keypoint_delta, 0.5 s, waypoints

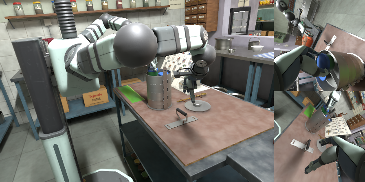R 185 292 635, 1 100 1, 0 -1 100, 81, tips 13 -10 103, 20 89 104, 5 90 105, -8 34 55. L 62 251 926, 25 96 13, -46 -1 89, 33, tips 13 -8 105, 12 -71 105, 5 -37 54, -8 -35 48. Base. Camera 1268, -3 37 93, 100 9 0

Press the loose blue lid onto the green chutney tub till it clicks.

R500500500500500500500500500t500499500i500500500r500500500 L499513502507500486493500513t501482498i501518498m500499499r500500500 B500500500
